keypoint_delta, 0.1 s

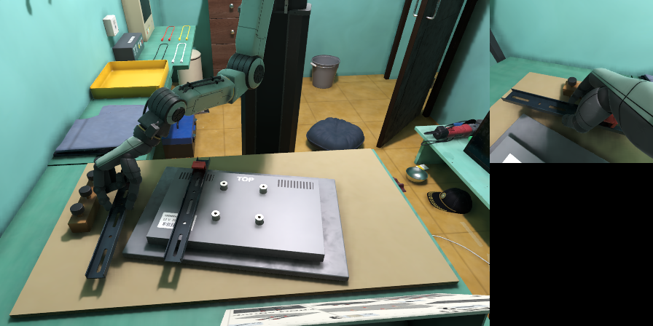R -308 536 520, 1 85 -53, -100 0 -2, 16, tips 18 31 148, 20 79 150, 8 53 77, -13 50 69. Base. Camera 595, -1 62 78, 100 1 0

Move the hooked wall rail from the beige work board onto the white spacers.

R500493500485500500515500500t505536487i506466486m500500500r500501499 B500500500
